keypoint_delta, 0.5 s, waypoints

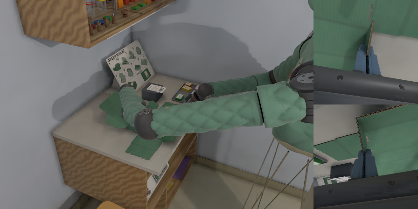R 162 965 1408, -54 80 27, -44 0 -90, 2. L -129 985 1291, 11 99 -6, -43 -1 -90, 3. Base. Camera 1048, 0 55 84, 100 -1 0

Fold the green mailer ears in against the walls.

R397481550617547446613547438 L580498460401488548405487556 B500500500
